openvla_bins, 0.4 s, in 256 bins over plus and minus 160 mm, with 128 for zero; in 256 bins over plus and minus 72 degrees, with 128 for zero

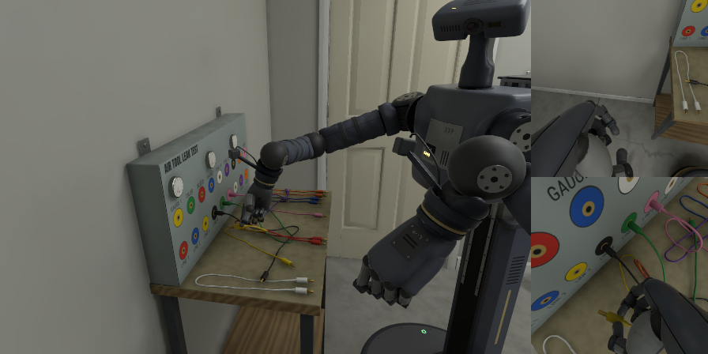R -66 143 883, -30 90 -30, -15 27 95, 2, tips 18 34 107, 18 57 109, 6 45 63, -10 43 56, -22 42 51. L 186 160 491, 20 68 70, 88 -44 17, 11, tips 17 -28 106, 18 -65 108, 7 -43 75, -10 -40 66, -22 -39 60. Base. Camera 1369, -5 -94 -35

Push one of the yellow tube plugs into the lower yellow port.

101 131 127 96 163 142 1 128 126 129 128 130 130 128 128 128 128 128 128 128 128 128 128 128 128 128 128 128 29 128 128 128 128 128 128 128 128 128 128 128 128 128 128 128 128 128 128
